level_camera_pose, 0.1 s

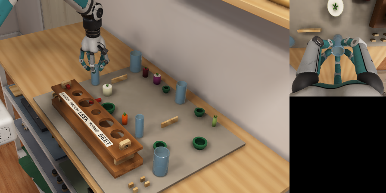R -183 780 1312, 0 100 0, -94 0 34, 36, tips 0 -26 146, 26 -8 147, 15 21 147, -15 21 147, -24 -8 147. Base. Camera 1729, 2 58 82, 100 -4 0
R454695578500600500406500534036t500500500i500500500m500500500r500500500l500500500 B500500500

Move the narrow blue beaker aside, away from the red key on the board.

R454695578500600500406500534047t500492500i507497499m505506499r495507499l491497499
